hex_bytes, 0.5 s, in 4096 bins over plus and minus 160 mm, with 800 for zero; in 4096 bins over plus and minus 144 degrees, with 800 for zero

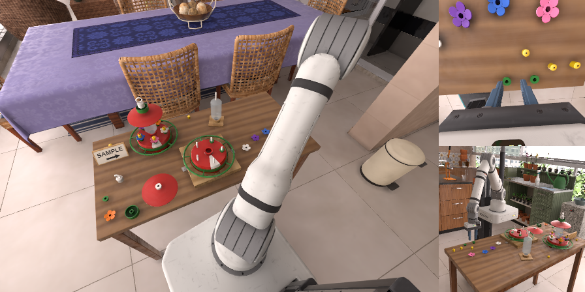R 317 688 535, 0 100 0, 91 0 42, 35. Base. Head -31 52. Camera 740, 0 79 62, 100 0 0

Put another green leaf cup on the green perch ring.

7AC7678EA800800767AF2800800800800800
